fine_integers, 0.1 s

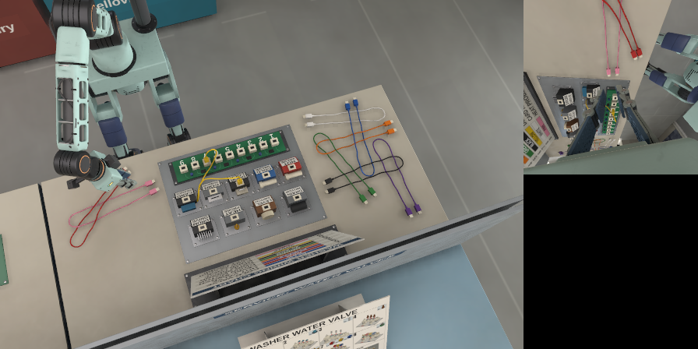R 489 -63 206, -12 29 -95, -94 -34 2, 24. Base. Camera 1092 103 1550, -33 15 -93, 34 94 3
48947,-6321,20646,-24098,16894,4042,2403,0,0,0

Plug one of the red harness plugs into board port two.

48952,-6291,20643,-24096,16891,4040,2402,-1932,-2657,3
